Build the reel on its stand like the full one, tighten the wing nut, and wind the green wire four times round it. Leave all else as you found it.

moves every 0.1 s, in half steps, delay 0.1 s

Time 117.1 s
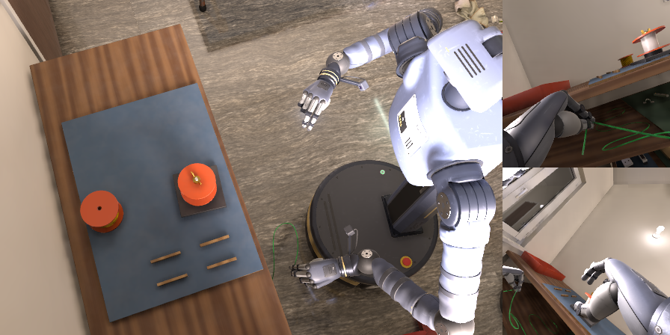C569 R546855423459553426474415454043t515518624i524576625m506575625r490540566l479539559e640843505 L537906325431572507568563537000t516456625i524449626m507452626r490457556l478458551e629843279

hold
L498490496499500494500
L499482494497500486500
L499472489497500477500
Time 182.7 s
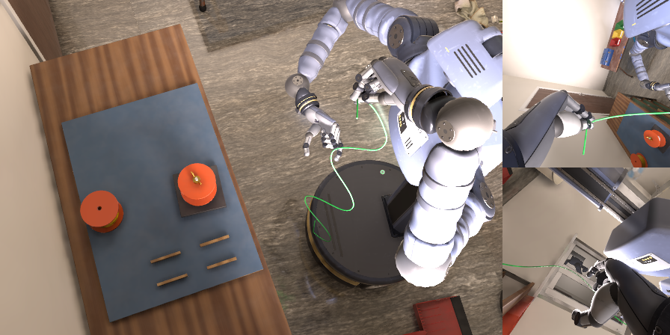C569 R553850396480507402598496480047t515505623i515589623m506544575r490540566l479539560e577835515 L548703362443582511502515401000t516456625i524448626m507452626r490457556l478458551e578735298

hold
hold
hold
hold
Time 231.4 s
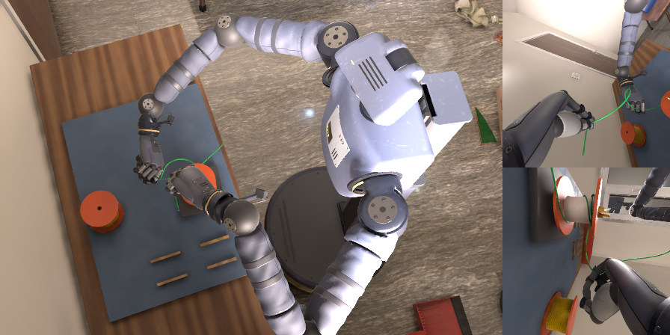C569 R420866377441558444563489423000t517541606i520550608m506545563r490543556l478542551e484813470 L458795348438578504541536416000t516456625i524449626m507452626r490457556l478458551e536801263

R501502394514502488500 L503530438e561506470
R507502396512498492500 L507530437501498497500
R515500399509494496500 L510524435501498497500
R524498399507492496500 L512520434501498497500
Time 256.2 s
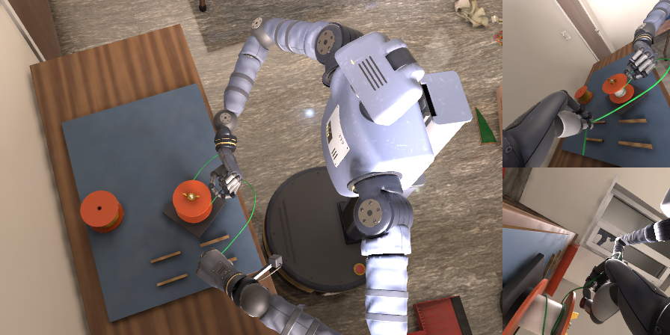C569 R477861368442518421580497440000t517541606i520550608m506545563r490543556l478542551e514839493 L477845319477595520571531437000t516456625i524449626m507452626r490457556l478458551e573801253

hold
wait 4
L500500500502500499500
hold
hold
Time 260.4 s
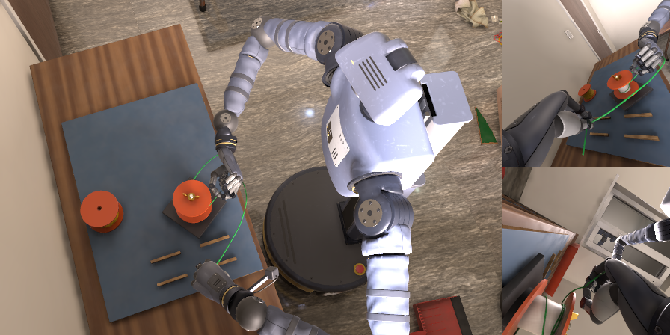C569 R477861368442518421580496440000t517541606i520550608m506545563r490543556l478542551e514839493 L475843312477595521571531437000t516456625i524449626m507452626r490457556l478458551e574800252

L498500501
hold
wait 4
L498500496
L498498492
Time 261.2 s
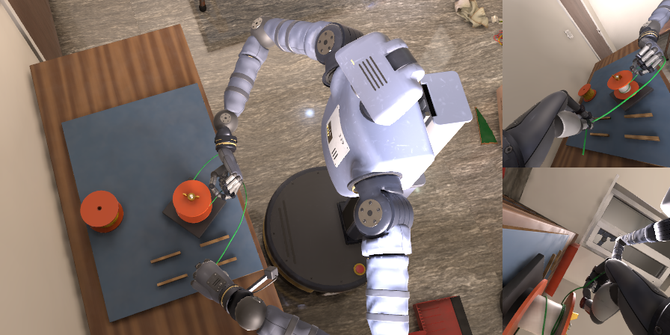C569 R477861368442518421580496440000t517541606i520550608m506545563r490543556l478542551e514839493 L475843311477595521571531437000t516456625i524449626m507452626r490457556l478458551e574801252

L496498488
L496498488
hold
hold
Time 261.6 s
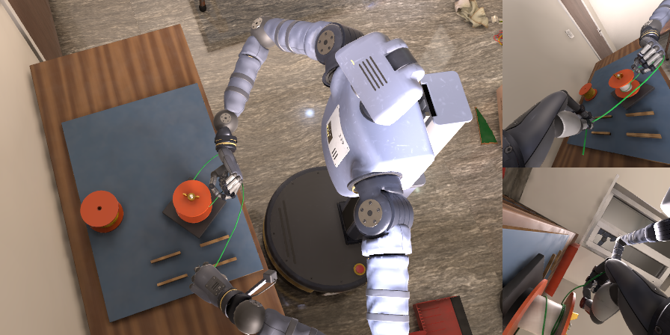C569 R477861368442518421580496440000t517541606i520550608m506545563r490543556l478542551e514839493 L474843309477595521571531437000t516456625i524449626m507452626r490457556l478458551e574800252

hold
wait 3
L498498496e497490499
L498498492e497488499
L497498490e500498500
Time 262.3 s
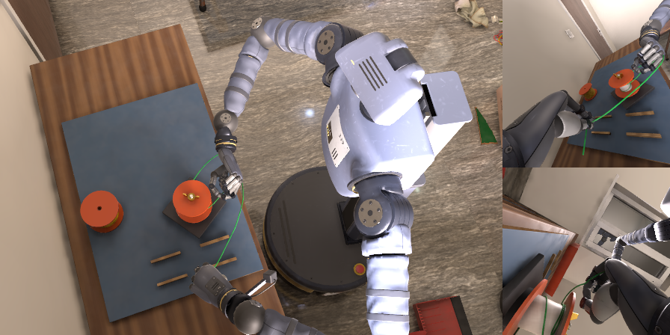C569 R477861368442518421580496440000t517541606i520550608m506545563r490543556l478542551e514839493 L474843309477595521571531437000t516456625i524449626m507452626r490457556l478458551e574799252

L498498492
L497498495
hold
L500500500
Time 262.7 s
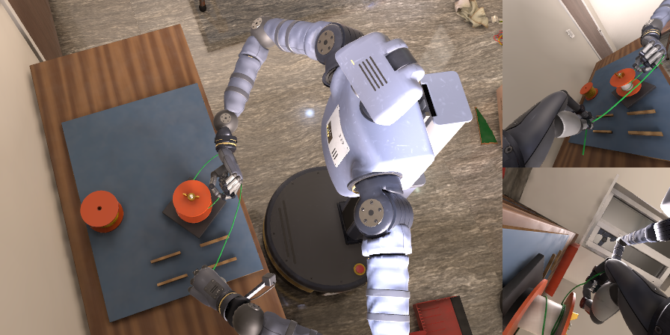C569 R477861368442518421580496440000t517541606i520550608m506545563r490543556l478542551e514839493 L473842308477595521571531437000t516456625i524449626m507452626r490457556l478458551e574799252

hold
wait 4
L498498496
L498498492
L498498492
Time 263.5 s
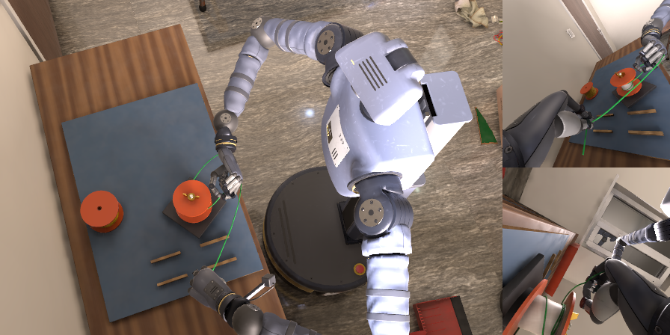C569 R477861368442518421580496440000t517541606i520550608m506545563r490543556l478542551e514839493 L473842307477595521571531437000t516456625i524449626m507452626r490457556l478458551e574799252

L498498492
hold
L499500498
hold
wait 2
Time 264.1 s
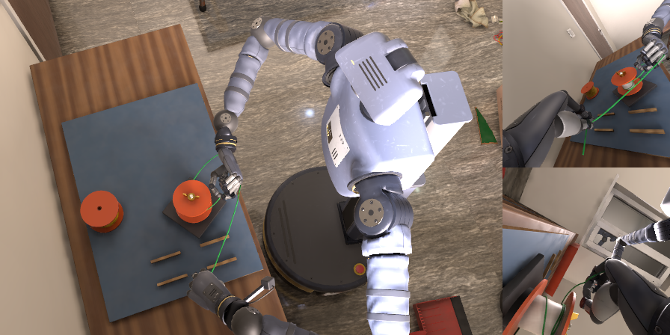C569 R477861368442518421580496440000t517541606i520550608m506545563r490543556l478542551e514839493 L473842306477595521571531437000t516456625i524449626m507452626r490457556l478458551e574799252

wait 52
L497498495
L497498490
L496496488
L496498488
L496498493
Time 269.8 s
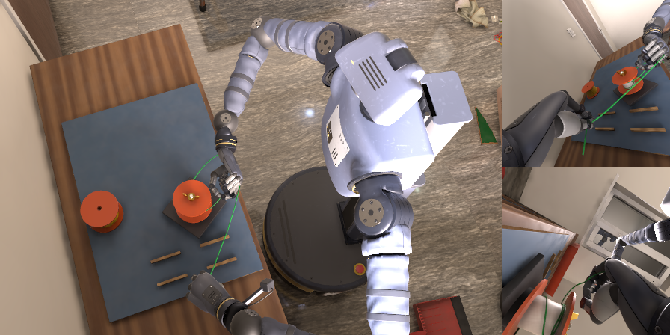C569 R477861368442518421580496440000t517541606i520550608m506545563r490543556l478542551e514839493 L472842304477595521571531437000t516456625i524449626m507452626r490457556l478458551e574799252

hold
hold
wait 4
L499498494
L497498490
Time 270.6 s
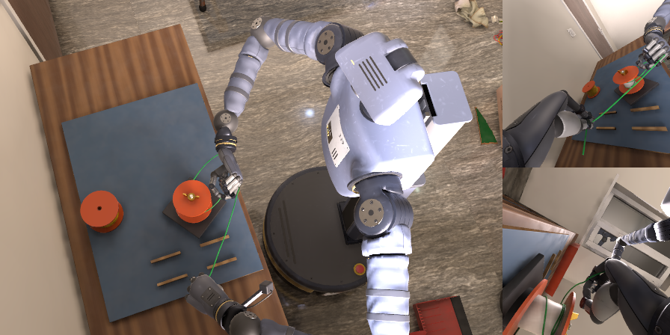C569 R477861368442518421580496440000t517541606i520550608m506545563r490543556l478542551e514839493 L472842303477595521571531437000t516456625i524449626m507452626r490457556l478458551e574799252

L496498488
L496498488
hold
hold
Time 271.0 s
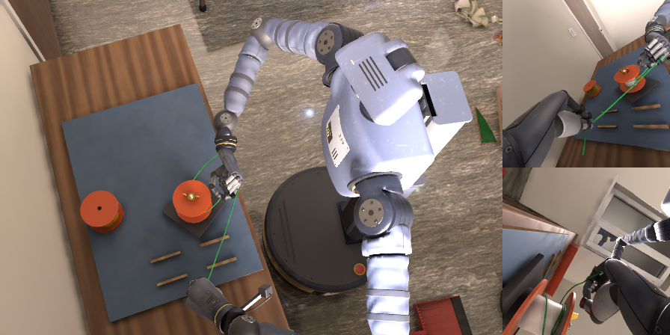C569 R477861368442518421580496440000t517541606i520550608m506545563r490543556l478542551e514839493 L471841301477595521571531437000t516456625i524449626m507452626r490457556l478458551e574799252

hold
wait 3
L500498496
L497498490
L496498488
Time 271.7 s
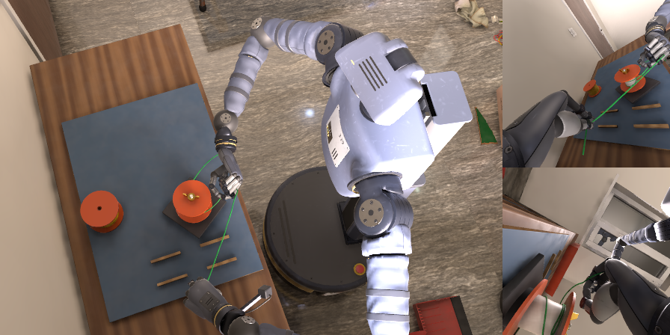C569 R477861368442518421580496440000t517541606i520550608m506545563r490543556l478542551e514839493 L471841300477595521571531437000t516456625i524449626m507452626r490457556l478458551e574799252

L497498490
hold
L499498498
hold
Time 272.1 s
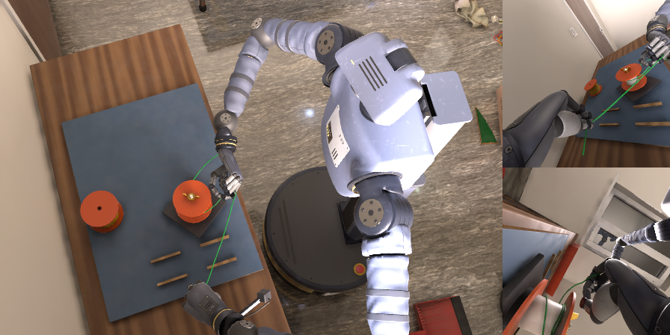C569 R477861368442518421580496440000t517541606i520550608m506545563r490543556l478542551e514839493 L470841298477595521571531437000t516456625i524449626m507452626r490457556l478458551e574799252

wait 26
L498498496
L497498490
L496496487
L495496485
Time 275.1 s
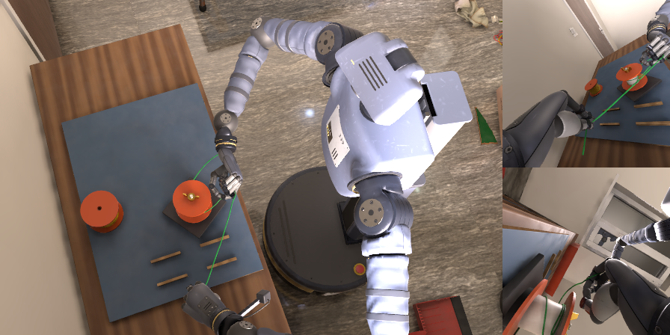C569 R477861368442518421580496440000t517541606i520550608m506545563r490543556l478542551e514839493 L470841297477595521571531437000t516456625i524449626m507452626r490457556l478458551e573799252

L495496485
L496498488
hold
hold
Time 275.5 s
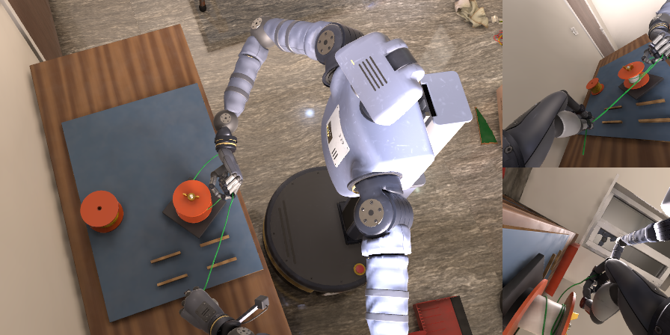C569 R477861368442518421580496440000t517541606i520550608m506545563r490543556l478542551e514839493 L469840294477595521571531437000t516456625i524449626m507452626r490457556l478458551e573800252

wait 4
L500498496
L497498490
L496498487
L496496487
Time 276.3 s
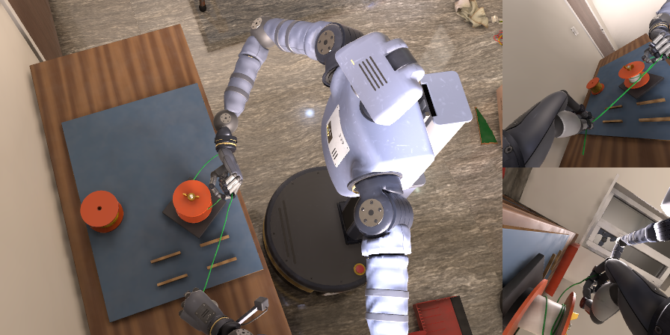C569 R477861368442518421580496440000t517541606i520550608m506545563r490543556l478542551e514839493 L469840293477595521572531437000t516456625i524449626m507452626r490457556l478458551e573800252

L496496487
L497496490
L497498495
L498498496
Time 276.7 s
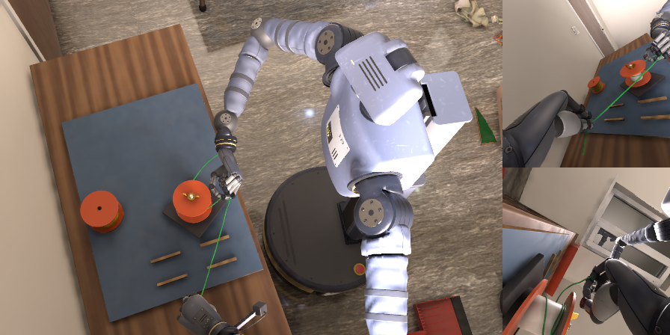C569 R477861368442518421580496440000t517541606i520550608m506545563r490543556l478542551e514839493 L468839291477595521572531437000t516456625i524448626m507452626r490457556l478458551e572800252

hold
hold
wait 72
L488498504498502501500
L475498508498506501500
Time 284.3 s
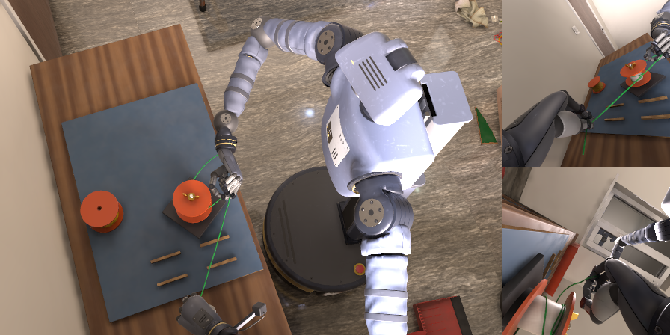C569 R477861368442518421580496440000t517541606i520550608m506545563r490543556l478542551e514839493 L468839291477595521571531437000t516456625i524448626m507452626r490457556l478458551e571801253

L461498512500508500500
L450498516500510500500
L445500520500512500500
L446500522500512500500
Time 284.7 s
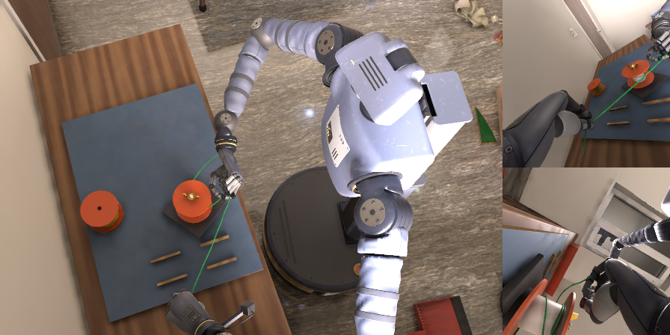C569 R477861368442518421580496440000t517541606i520550608m506545563r490543556l478542551e514839493 L458839294478595522567531432000t516456625i524449626m507452626r490457556l478458551e559808256

L449498523500512500500
L450498525500512500500
L451500527500512500500e437506527
L451500527498512501500
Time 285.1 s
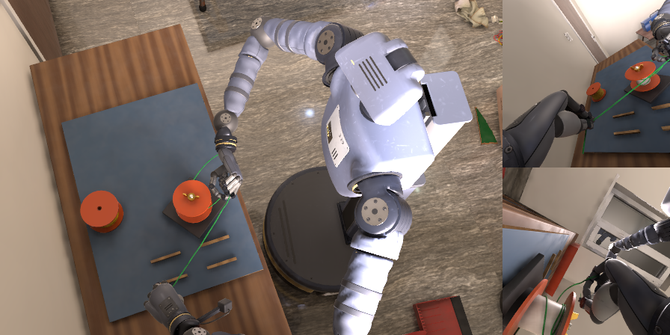C569 R477861368442518421580496440000t517541606i520550608m506545563r490543556l478542551e514839493 L447839300481595524560531426000t516456625i524449626m507452626r490457556l478458551e544811262

L460498522499508503500
L472498516501506502500
L487498506
hold
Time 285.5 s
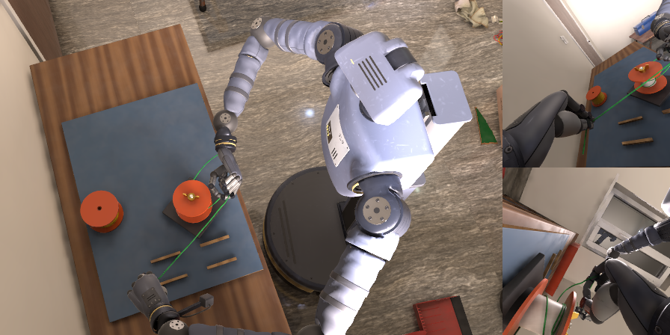C569 R477861368442518421580496440000t517541606i520550608m506545563r490543556l478542551e514839493 L439839304482595526555531423000t516456625i524449626m507452626r490457556l478458551e536812266

hold
hold
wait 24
L498498496
L496498493
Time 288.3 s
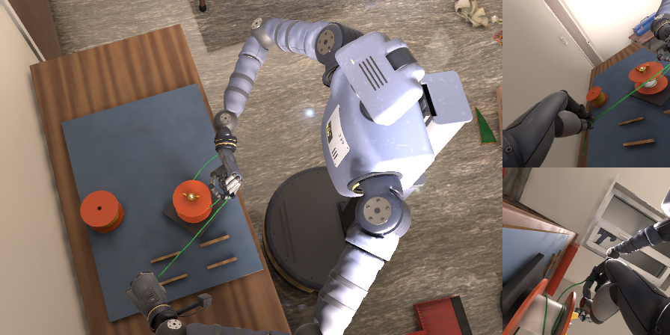C569 R477861368442518421580496440000t517541606i520550608m506545563r490543556l478542551e514839493 L439839304482595526555531423000t516456625i524449626m507452626r490457556l478458551e536812266

L496496493
L496496493
hold
hold
